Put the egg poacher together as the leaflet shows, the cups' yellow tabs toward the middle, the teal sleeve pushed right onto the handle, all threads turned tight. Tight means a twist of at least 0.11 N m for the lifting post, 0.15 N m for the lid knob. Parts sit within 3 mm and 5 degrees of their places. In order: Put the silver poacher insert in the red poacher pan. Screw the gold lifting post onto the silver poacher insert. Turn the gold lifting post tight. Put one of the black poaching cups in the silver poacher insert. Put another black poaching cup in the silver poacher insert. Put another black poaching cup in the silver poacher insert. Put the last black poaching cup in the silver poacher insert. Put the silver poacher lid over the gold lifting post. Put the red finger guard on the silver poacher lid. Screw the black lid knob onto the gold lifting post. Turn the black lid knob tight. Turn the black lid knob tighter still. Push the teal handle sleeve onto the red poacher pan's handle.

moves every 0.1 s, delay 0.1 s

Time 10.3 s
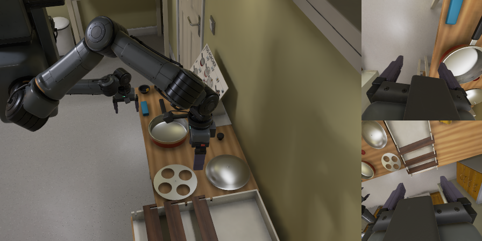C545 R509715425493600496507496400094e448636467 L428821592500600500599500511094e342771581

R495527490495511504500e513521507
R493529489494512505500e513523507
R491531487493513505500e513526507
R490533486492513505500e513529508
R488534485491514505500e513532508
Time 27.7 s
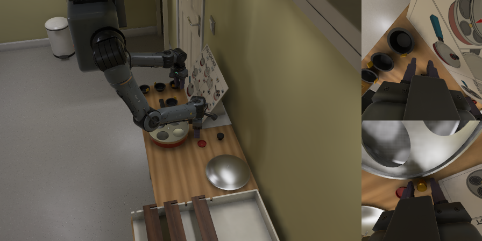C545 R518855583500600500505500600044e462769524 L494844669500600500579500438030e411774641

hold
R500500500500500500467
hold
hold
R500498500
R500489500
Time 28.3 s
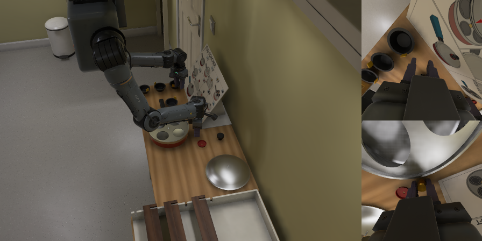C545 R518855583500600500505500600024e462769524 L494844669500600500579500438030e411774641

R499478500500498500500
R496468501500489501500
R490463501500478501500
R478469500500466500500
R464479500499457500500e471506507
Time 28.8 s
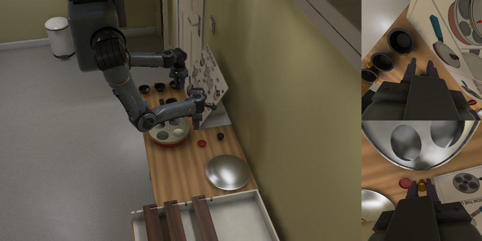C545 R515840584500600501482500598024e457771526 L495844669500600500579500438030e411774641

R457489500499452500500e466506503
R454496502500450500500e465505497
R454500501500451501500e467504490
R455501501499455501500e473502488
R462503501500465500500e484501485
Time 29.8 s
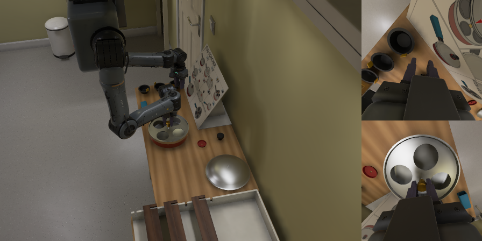C545 R481839585500600500401500516024e437773519 L494844669500600500579500438030e411774641

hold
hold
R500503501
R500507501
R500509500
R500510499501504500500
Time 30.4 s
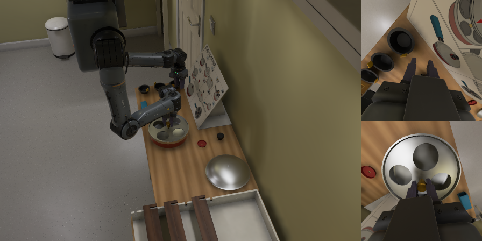C545 R481840585500600499401500516024e439773517 L494844669500600500579500438030e411774641

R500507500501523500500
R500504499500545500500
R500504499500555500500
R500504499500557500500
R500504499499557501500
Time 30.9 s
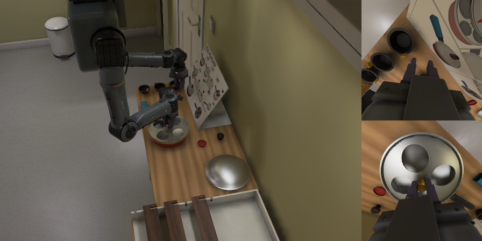C545 R481842585500600500424500565024e437773514 L494844669500600500579500438030e411773641

R500504499500557501500
R500504498500557500500
R500504498500557500500
R500504498500557501500
R500504498500557501500
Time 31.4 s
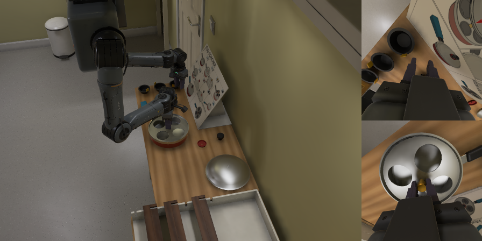C545 R481842585500600500521500598024e430773513 L494844669500600500579500438030e411774641

R499504498500558500500
R499504498499557500500
R499504498500557501500
R499504498500557501500
R499504498500557501500
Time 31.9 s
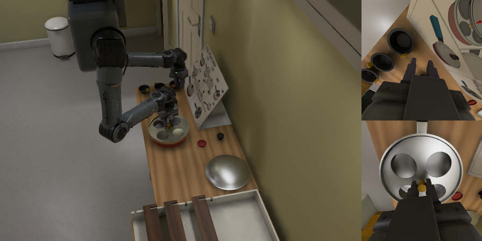C545 R481842585500600500596500529024e427773513 L494844669500600500579500438030e411774641

R499504498500557501500e496501512
R499504499500557501500e496501515
R498504499500557501500e497500515
R498504499500557501500e496499517
R498504500500557501500e495499521
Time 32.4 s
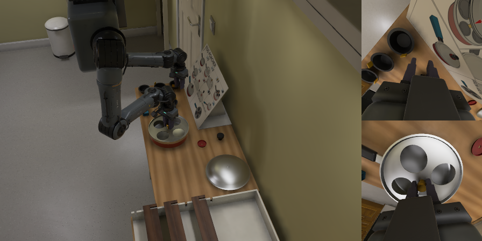C545 R481842585500600501572500430024e426773518 L495844669500600500579500438030e411774641

R498504500500557501500
R498504500500557501500
R498504500500557501500
R498504500501557501500e483495531
R498504500501557500500e487496520
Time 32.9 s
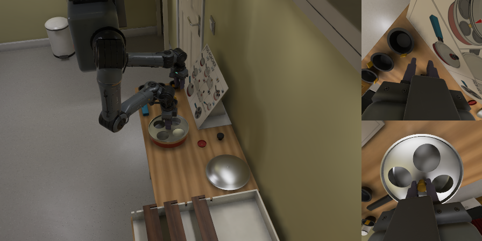C545 R481842585500600500474500404024e424773529 L494844669500600500579500438030e411774641

R498504500500557500500e493498508
R498504500500557501500e495498505
R498504500500557501500e495498503
R499504500500557500500e495499503
R499504500500557500500e495499503
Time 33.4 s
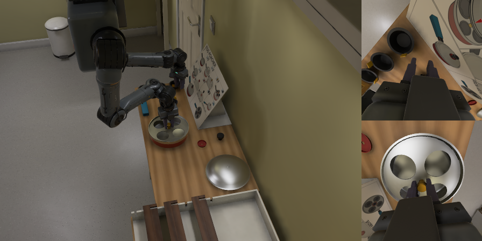C545 R481843585500600500403500477024e422772534 L494844669500600500579500438030e411773641

R499504500500557500500e497500500
R499504500500557500500e495499502
R499504500500557500500e495499503
R499504500500553500514e494499505
R499504500500533500500e494499505
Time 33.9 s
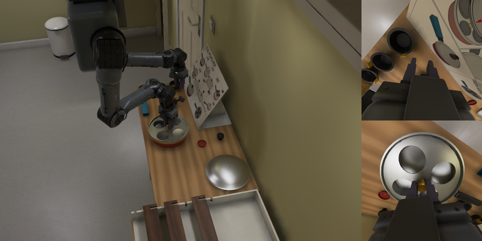C545 R481843585500600500433500574024e422772534 L494844669500600500579500438030e411773641

R499504500500513500500e494499504
hold
hold
hold
R500500500
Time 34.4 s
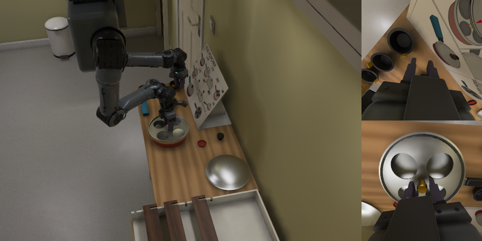C545 R481844585500600499458501591038e421772536 L494844669500600500579500438030e411774641

hold
hold
R500499501500476500500
R501499501500451500500
R501499499500443500500
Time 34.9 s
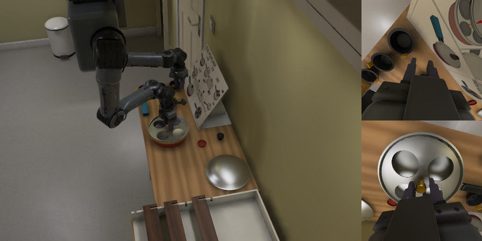C545 R481843585500600500437501577038e422772534 L494844669500600500579500438030e411774641

R499499500500443500500
R499498501500443500500
R500499500500443501500
R500499500501443501500
R499499500501444500500
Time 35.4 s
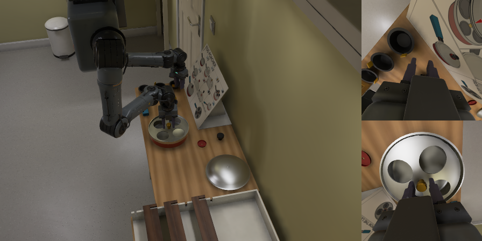C545 R481843585500600499402500479038e427773520 L494844669500600500579500438030e411774641

R499499500501444500500
R501499499500443500500
R500499500500443500500
R500500500500444500500
R500500500500443501500
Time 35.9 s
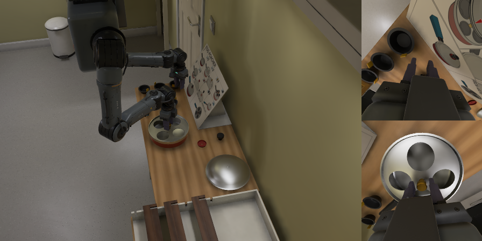C545 R481842585500600500472500404038e427773514 L494844669500600500579500438030e411774641

R500500500500443501500
R499500501500444500500
R500500500500443500500
R500500500500443500500
R500500501500443500500
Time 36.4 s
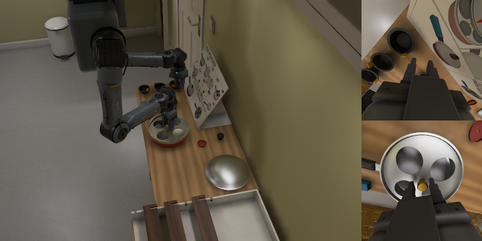C545 R481842585500600500572500431038e429773512 L494844669500600500579500438030e411774641

R500500500500443501500e511501505
R500500500500444501500
R501500500500443500500
R499501500500443500500
R500500500500443501500
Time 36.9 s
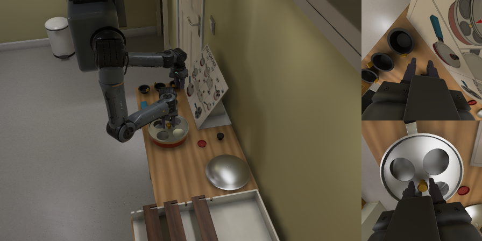C545 R481842585501600500595500532038e435773514 L494844669500600500579500438030e411773641

R500500500500444501500
R500500501500444500500
R500500499500443500500e513499501
R500500499500443501500e500501502
R498501501500448501462e499500502
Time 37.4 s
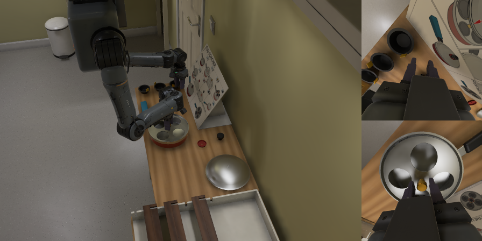C545 R481842585500600500515500599038e446772514 L495844669500600500579500438030e411773641

R500500500500468500500
R501500499500488499500
hold
hold
hold
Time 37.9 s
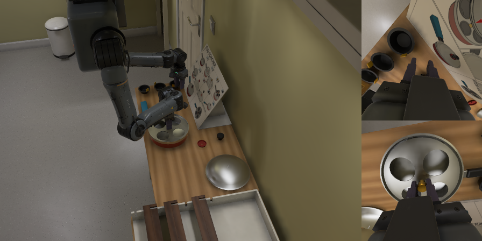C545 R481842585500600500475500597025e447772514 L494844669500600500579500438030e411773641

R500501501500505500500
R500502501500525500500
R500504501500546500500
R500505500500556501500
R500505500500558501500
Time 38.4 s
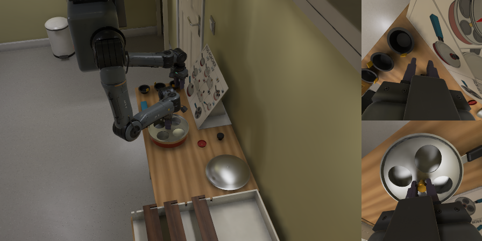C545 R481842585501600500521500598025e442773514 L494844669500600500579500438030e411773641

R499505500500558500500
R499505499500558500500
R499505499500558501500
R499505499500559501500
R499504499500559501500
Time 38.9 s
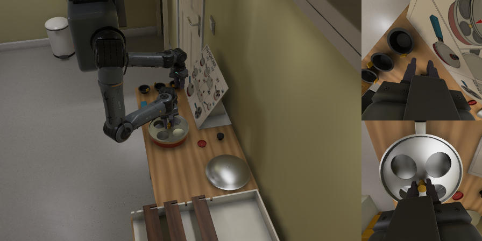C545 R481842585500600500596500527025e432773513 L494844669500600500579500438030e411773641

R498504499500558501500
R498505499500558500500
R497505499500558500500
R497505499500558501500
R497505499501558501500
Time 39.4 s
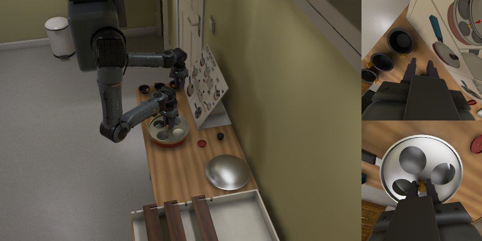C545 R481842585501600500568500427025e428773513 L495844669500600500579500438030e411773641

R497505499500558500500
R497504500500558501500
R497504500500558501500
R497504500500558500500
R497504500500559500500
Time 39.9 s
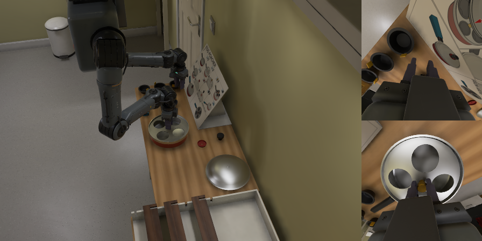C545 R481843585500600500467500405025e426773516 L495844669500600500579500438030e411773641

R497504500500558500500
R497504501500558500500
R498504501500558500500
R498504501500558500500
R499504501500558500500
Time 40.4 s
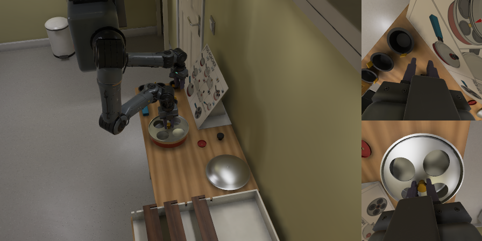C545 R481843585500600500401500485025e425773525 L495844669500600500579500438030e411773641

R499505501500558500500e484495529
R499505501500558500500e490497514
R499504500500558500500e493499507
R500504500500554500513e494499505
R500504500500534500500e495499503
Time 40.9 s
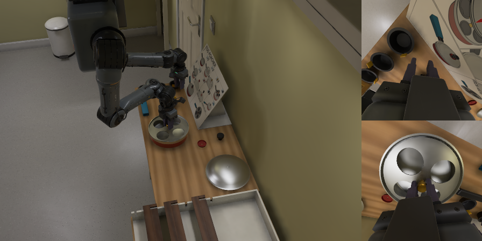C545 R481843585500600500440500580025e422772534 L494844669500600500579500438030e411773641

R500504500500513500500e496499502
hold
hold
hold
hold
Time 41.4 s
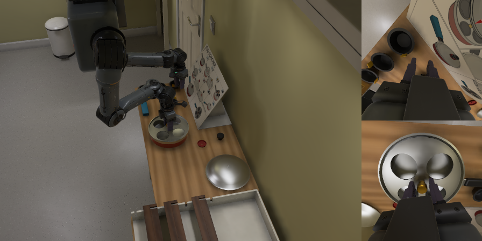C545 R480844585500600500458500591038e421772535 L494844669500600500579500438030e411774641

hold
R500499500500476500500
R500499500500452500500
R501499498500443499500
R500499500500442500500
R500499500500443500500
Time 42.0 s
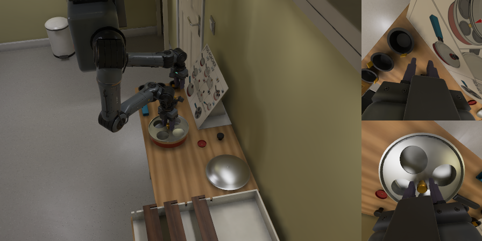C545 R481843585500600500415501553038e425773526 L494844669500600500579500438030e411773641

R501499500501444500500
R499499500501443501500
R499499500500443500500
R501499500500444500500
R500500500500444500500
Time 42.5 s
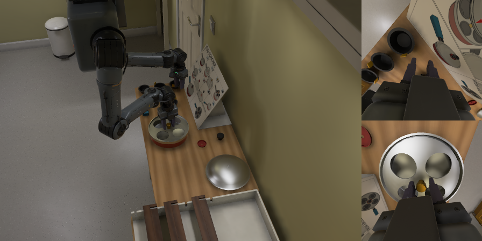C545 R481843585500600500414500449038e426773517 L494844669500600500579500438030e411773641

R500500501501443500500
R500500500500443501500
R500500500500443501500
R500500500500443500500
R499500500500443500500
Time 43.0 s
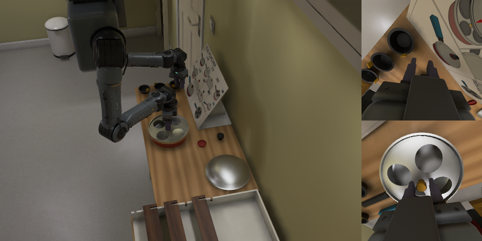C545 R481843585500600500505500400038e427773513 L494844669500600500579500438030e411773641

R500500500500444500500
R500500501500443501500
R500500500500443501500
R500500500500443500500e512501504
R500500500500443500500
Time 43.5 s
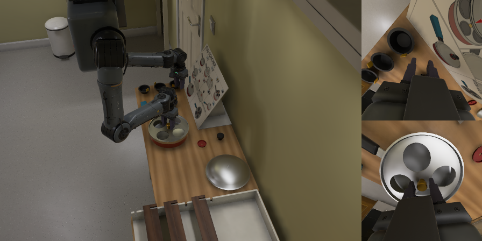C545 R481843585500600500591500458038e430773513 L494844669500600500579500438030e411773641

R501500500500443500500
R499500501500444501500
R500500500500444501500
R500500500500443500500
R500500500500443500500e524498500
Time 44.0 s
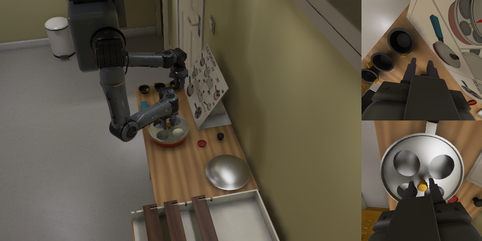C545 R481843585500600500579500561038e439773515 L494844669500600500579500438030e411774641

R500501499500444501500e515498501
R500501500500443501500e505499501
R499500500500447500462e499500501
R499500500500467500500
R500500500e499500500
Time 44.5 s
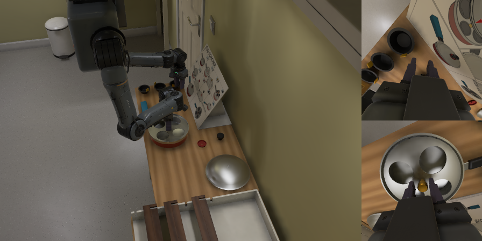C545 R481843585500600500485500599038e446772515 L494844669500600500579500438030e411773641

Re498500500
hold
hold
hold
hold
R500500500500504500500
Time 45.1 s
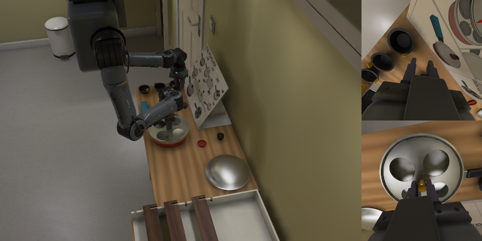C545 R481843585500600500476500597025e446772515 L494844669500600500579500438030e411773641

R500502500500524500500
R500504500500545500500
R500505500500555500500
R500505500500558500500
R499504499500558500500
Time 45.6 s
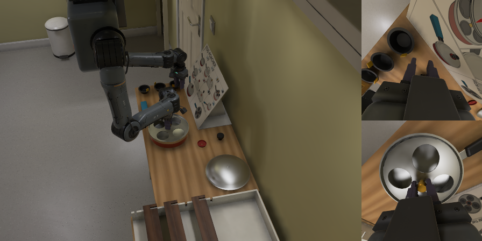C545 R481843585500600500531500595025e439773514 L494844669500600500579500438030e411773641

R499504499500558501500
R499504499500558501500
R499504499500558501500
R499504499500558501500
R498504498500558500500
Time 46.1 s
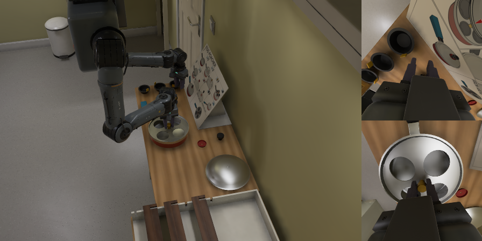C545 R481843585500600500599500516025e431773513 L495844669500600500579500438030e411773641

R498504498500558500500
R498504499500558501500
R498504499500558501500
R497504499500558501500
R497504499500558501500
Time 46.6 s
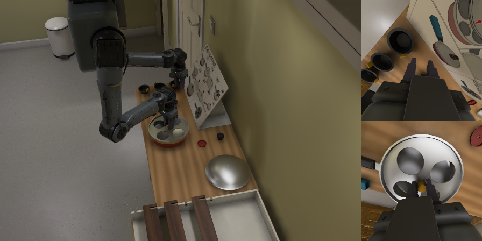C545 R481843585500600500560500420025e427773513 L495844669500600500579500438030e411773641

R497504500500558501500
R497504500500557500500
R497504500500558500500
R497504500500558500500
R498504500500558500500
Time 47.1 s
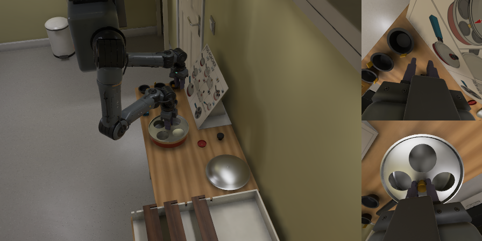C545 R481843585501600500457500410025e426773517 L495844669500600500579500438030e411773641

R498504501501558500500
R498504501501558500500
R499504501500558500500
R499504501500558501500
R499504500500557501500e487495528
